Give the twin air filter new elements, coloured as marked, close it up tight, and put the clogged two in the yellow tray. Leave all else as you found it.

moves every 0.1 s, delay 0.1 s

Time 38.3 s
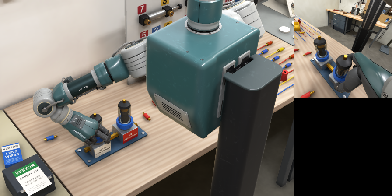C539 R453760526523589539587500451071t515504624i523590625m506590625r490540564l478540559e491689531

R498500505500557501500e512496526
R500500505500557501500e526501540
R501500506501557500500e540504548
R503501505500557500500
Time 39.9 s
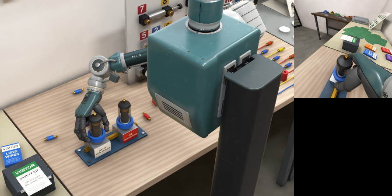C539 R453760527529589465423500436059t515510624i523583625m506585625r490540566l478540559e533694563

R499499498501489500500t500513499i500495500m500495499r500500499
R498500497500476500500t502530494i499486498m500488497r500500497l501500498
R497500496500461500500t503545486i498477496m499479494
R497500495500449500500i498477496r500500497l501501497
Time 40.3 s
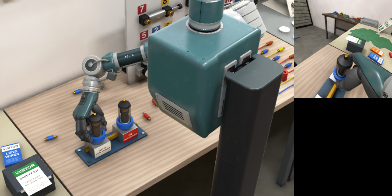C539 R453761527536589472439500421052t516514624i524581625m506581625r490540564l479540558e527693561

R498499494500443500500t503544486i498475495m499478494r500500497
R499499493500442500500t502540488i498476496m500480495l501500498
R501499493501442500500t502536490i499480497m500483496r500500497l500500498
R502499494501442500500t500531493i499484498m500487498l500500498
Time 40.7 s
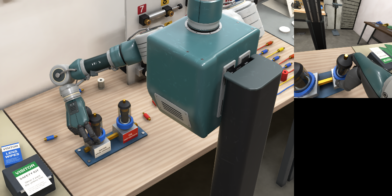C539 R452761527545589500502499400050t517514624i523580625m506580625r490540561l479540556e501687547

R503499495500441500500t499525495i499487498m500490498r500501497l500500498
R504499496500441500500t499520497i499489499m500492499r500501497l500501498
R505499496500441500500t499517497i499490499m500493498l500501498e495501491
R506500497500442499500t500516498m500493499r500501498l500501498e506509499
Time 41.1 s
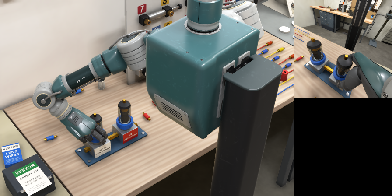C539 R453760526526589536581500441052t515514624i524580625m506581625r490541558l478541553e489683534

R507500497500443499500t501520497i499489499m500491498e514514506
R507500498500443500500t502527495i499486498m500488498r500502499e520517513
R506499500500443500500t503532493i499484498m500486497e523513520
R506498501501443500500t503532492i499484497
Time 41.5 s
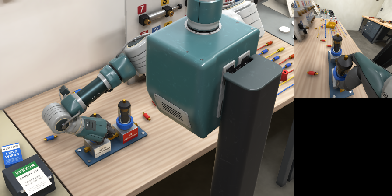C539 R453760526491590544598500519051t515514624i524580625m506580625r490542556l478542551e494688537

R505497501501443500500r499501500e505474532
R505497502500445500500t503530493m500487497e500463533
R505498502499454499500e502468528
R504499502499467499500t502528494i498485498m500488497e508481522
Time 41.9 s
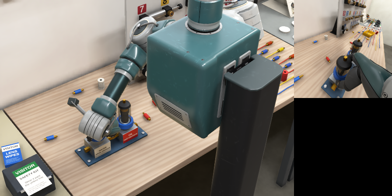C539 R454759526464589528562500578051t515514624i524580625m506580625r490543556l478542551e498681549

R503499500500482499500t501526495i498486499m499489498e508494512
R502499499t501524496i498487499m499490498
Rt500523496m500491498
Ri499488498
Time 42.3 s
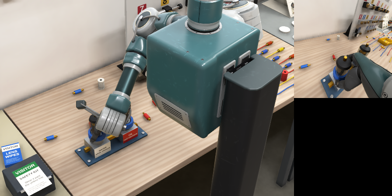C539 R454759526458589515534500594051t516514625i524580626m506580625r490543556l478542551e500676554

Rt500517498i499491499m500493499
Rt500506500i500497500m500498500
R500500499500501501500t500499500i500501500m499500500
Ri500502500m500501500
R500499499t500499500i500502500m500502500
